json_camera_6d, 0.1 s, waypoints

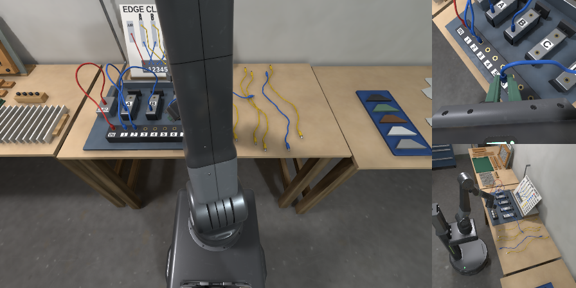R -158 -103 732, -52 23 83, 58 -62 53, 12. Base. Head 0 55. Camera 1514, 0 -57 -82
{"arm": {"position": [-0.158, -0.103, 0.732], "rotation": [-0.633, -0.751, -0.187, 0.577, -0.619, 0.532], "gripper": 0.012}, "base": [0.000, 0.000, 0.000], "head": [-0.001, 0.960]}

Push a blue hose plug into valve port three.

{"arm": {"position": [-0.259, -0.104, 0.749], "rotation": [-0.620, -0.725, -0.301, 0.530, -0.669, 0.520], "gripper": 0.000}, "base": [0.000, 0.000, 0.000], "head": [0.008, 0.955]}
